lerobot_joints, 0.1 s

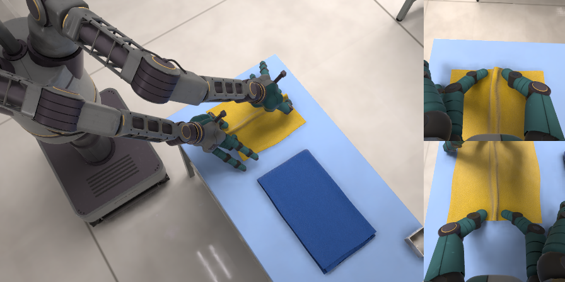R joints -32 90 9 77 62 8 -30, 517 545 808, -1 62 -78, 100 1 -1, 37, tips 0 -35 232, 37 164 207, 0 31 234, -37 164 207. L joints 8 77 -59 92 134 3 33, 509 829 808, -1 62 -79, 100 3 1, 37, tips 0 35 231, 37 -164 207, 0 -30 234, -37 -160 210. Torso joints 235. Camera 1093 176 2396, -34 17 -93, 54 84 -5
{"right_j1.pos": -32.1, "right_j2.pos": 89.8, "right_j3.pos": 8.8, "right_j4.pos": 77.1, "right_j5.pos": 62.3, "right_j6.pos": 8.3, "right_j7.pos": -30.2, "right_grip.pos": 19, "right_thumb_x.pos": 0.0, "right_thumb_y.pos": -34.6, "right_thumb_z.pos": 231.6, "right_index_x.pos": 36.8, "right_index_y.pos": 164.1, "right_index_z.pos": 206.7, "right_middle_x.pos": 0.0, "right_middle_y.pos": 31.2, "right_middle_z.pos": 233.8, "right_ring_x.pos": -36.8, "right_ring_y.pos": 164.2, "right_ring_z.pos": 206.6, "left_j1.pos": 8.0, "left_j2.pos": 77.5, "left_j3.pos": -59.5, "left_j4.pos": 92.5, "left_j5.pos": 133.7, "left_j6.pos": 2.7, "left_j7.pos": 33.2, "left_grip.pos": 18, "left_thumb_x.pos": 0.0, "left_thumb_y.pos": 34.9, "left_thumb_z.pos": 231.4, "left_index_x.pos": 36.8, "left_index_y.pos": -164.0, "left_index_z.pos": 206.6, "left_middle_x.pos": 0.0, "left_middle_y.pos": -30.2, "left_middle_z.pos": 234.2, "left_ring_x.pos": -36.8, "left_ring_y.pos": -160.4, "left_ring_z.pos": 210.2, "t1.pos": 235.2}

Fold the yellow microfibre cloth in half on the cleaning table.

{"right_j1.pos": -32.4, "right_j2.pos": 90.1, "right_j3.pos": 8.5, "right_j4.pos": 76.7, "right_j5.pos": 62.3, "right_j6.pos": 8.3, "right_j7.pos": -30.0, "right_grip.pos": 16, "right_thumb_x.pos": 0.0, "right_thumb_y.pos": -30.6, "right_thumb_z.pos": 232.5, "right_index_x.pos": 36.9, "right_index_y.pos": 163.7, "right_index_z.pos": 207.2, "right_middle_x.pos": 0.0, "right_middle_y.pos": 28.2, "right_middle_z.pos": 234.8, "right_ring_x.pos": -36.9, "right_ring_y.pos": 164.1, "right_ring_z.pos": 206.7, "left_j1.pos": 8.4, "left_j2.pos": 77.4, "left_j3.pos": -59.0, "left_j4.pos": 92.1, "left_j5.pos": 133.5, "left_j6.pos": 2.3, "left_j7.pos": 33.1, "left_grip.pos": 15, "left_thumb_x.pos": 0.0, "left_thumb_y.pos": 30.9, "left_thumb_z.pos": 231.4, "left_index_x.pos": 36.9, "left_index_y.pos": -164.1, "left_index_z.pos": 206.5, "left_middle_x.pos": 0.0, "left_middle_y.pos": -26.1, "left_middle_z.pos": 234.2, "left_ring_x.pos": -36.9, "left_ring_y.pos": -164.0, "left_ring_z.pos": 207.0, "t1.pos": 234.8}
